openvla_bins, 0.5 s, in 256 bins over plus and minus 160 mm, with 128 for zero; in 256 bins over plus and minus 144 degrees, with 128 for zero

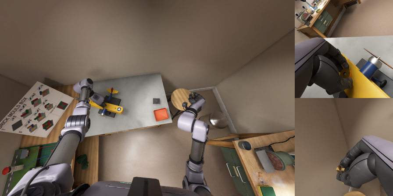R 288 -21 623, -1 -57 82, 97 -21 -14, 1, tips 15 37 124, 21 52 125, 5 53 125, -11 45 120, -28 49 110. L -395 58 860, 0 36 93, -84 -51 19, 21, tips 15 -29 124, 22 -64 125, 5 -65 126, -12 -42 56, -28 -40 51. Base. Camera 984, 0 -36 -93

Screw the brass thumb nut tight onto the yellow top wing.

128 128 128 128 128 128 0 128 128 128 128 128 128 128 128 128 128 128 128 128 128 128 128 128 128 128 116 97 93 128 135 128 129 120 129 128 123 128 128 129 133 128 128 131 128 128 128
